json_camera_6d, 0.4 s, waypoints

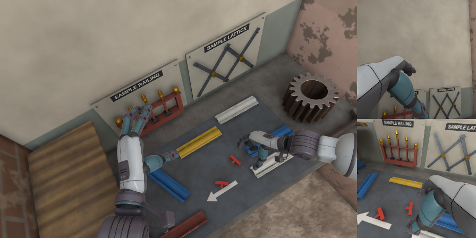R 295 153 923, -24 66 71, -45 -72 52, 62, tips 22 -1 153, 22 109 155, 9 55 93. L -50 36 564, 46 -41 79, 52 84 14, 119, tips 21 14 152, 30 -130 154, 6 -130 154. Camera 1017, -16 -50 -85
{"right": {"position": [0.295, 0.153, 0.923], "rotation": [-0.857, 0.197, -0.476, -0.454, -0.724, 0.519], "gripper": 0.062, "thumb": [0.022, -0.001, 0.153], "index": [0.022, 0.109, 0.155], "middle": [0.009, 0.055, 0.093]}, "left": {"position": [-0.050, 0.036, 0.564], "rotation": [0.722, -0.349, -0.598, 0.522, 0.842, 0.138], "gripper": 0.119, "thumb": [0.021, 0.014, 0.152], "index": [0.030, -0.130, 0.154], "middle": [0.006, -0.130, 0.154]}}

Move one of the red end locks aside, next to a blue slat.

{"right": {"position": [0.276, 0.155, 0.966], "rotation": [-0.720, 0.175, -0.672, -0.608, -0.627, 0.487], "gripper": 0.048, "thumb": [0.022, 0.012, 0.153], "index": [0.022, 0.097, 0.154], "middle": [0.009, 0.055, 0.092]}, "left": {"position": [-0.050, 0.036, 0.564], "rotation": [0.721, -0.348, -0.599, 0.522, 0.842, 0.138], "gripper": 0.119, "thumb": [0.021, 0.013, 0.152], "index": [0.030, -0.130, 0.154], "middle": [0.006, -0.130, 0.154]}}
